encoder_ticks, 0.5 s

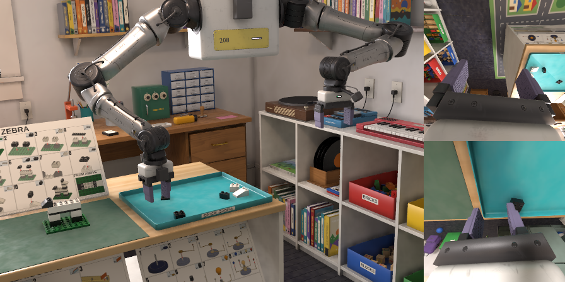R joints 15 60 -54 100 51 -65 19, 355 -392 866, 0 0 -100, -31 95 0, 46. L joints 67 48 -95 121 65 -80 76, 393 192 1039, 0 0 -100, 0 -100 0, 94. Torso joints 536. Base. Camera 1779 -664 1379, -93 29 -24, 31 95 -4
2219,2727,1439,3184,2628,1308,2264,46,2806,2598,970,3430,2786,1141,2914,94,536,0,0,2048

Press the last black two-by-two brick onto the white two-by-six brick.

2216,2619,1464,3160,2554,1247,2507,46,2806,2597,970,3430,2786,1142,2914,94,536,0,0,2048
